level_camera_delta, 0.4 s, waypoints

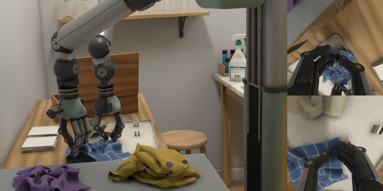R -142 479 1532, 1 100 1, 96 -2 27, 8, tips 0 -13 144, 23 12 147, 0 12 147, -23 12 147. L -234 436 1327, 1 100 -1, -81 1 58, 0, tips 0 8 144, 23 -20 147, 0 -9 146, -23 -10 147. Base. Camera 511, -1 22 98, 100 5 0

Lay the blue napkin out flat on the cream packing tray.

R500510500500500500501t500500500i500500500m500500500r500500500 L500500500t500498499i500500500m500505499r500500500 B500500500
